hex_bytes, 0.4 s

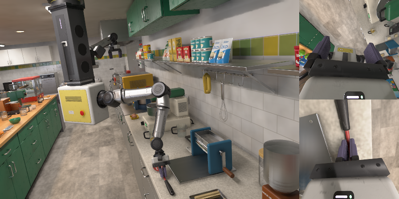R 3 686 1115, 10 88 -46, -98 0 -22, 8. L -313 16 2034, 0 100 0, 89 0 -46, 94. Base. Camera 1588, -2 21 98, 99 11 0

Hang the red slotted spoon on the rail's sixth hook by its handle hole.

91775262899287C700FFF800800800800800800000800800800
